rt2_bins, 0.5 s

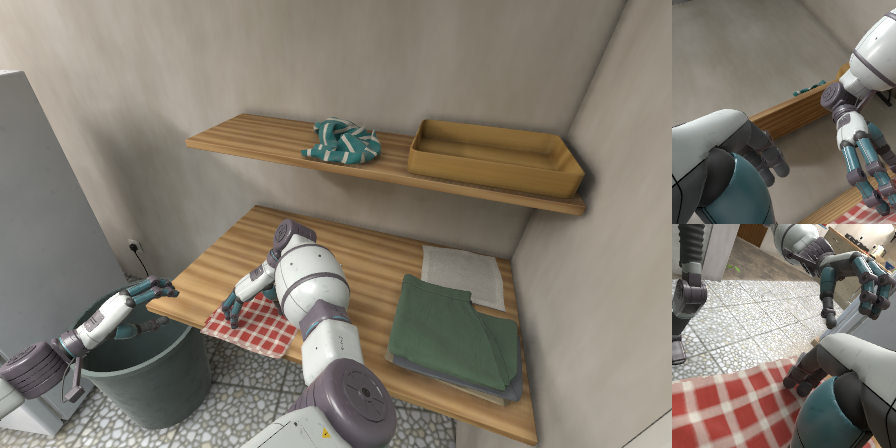R 716 -20 802, -1 1 -100, -61 79 1, 107, tips 21 -6 153, 29 121 155, 6 122 154. L 612 171 874, 80 -32 -50, -46 19 -87, 62, tips 21 -17 153, 30 -99 154, 6 -99 154. Base. Camera 246 -393 1504, 78 26 -57, 33 -94 2

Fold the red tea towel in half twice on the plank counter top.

0 126 129 128 128 128 128 3 129 125 128 128 131 128 128 132 128 128 128 128 128 128 128 122 128 128 128 128 128 128 128 128 128 128 128 128
